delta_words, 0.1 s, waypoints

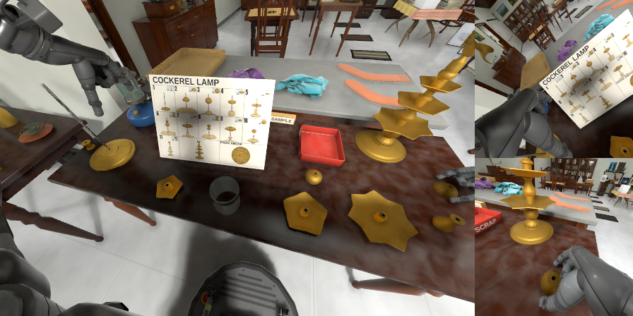R 644 472 236, -49 86 13, 26 0 96, 45, tips 15 5 125, 15 88 126, 6 44 74, -10 40 66, -21 39 59. L -312 202 364, 0 100 0, -21 0 -98, 72, tips 15 12 123, 15 -106 124, 6 -44 74, -10 -40 66, -21 -39 60. Base. Camera 495, -3 78 62, 100 4 0

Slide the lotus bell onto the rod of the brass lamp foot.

R left 1 down 13 away 1 tipaway 0 close 1i500500500m500500500r500500501l500500500 L right 0 tipaway 0 close 1t500500500i500500500m500500500l500501500
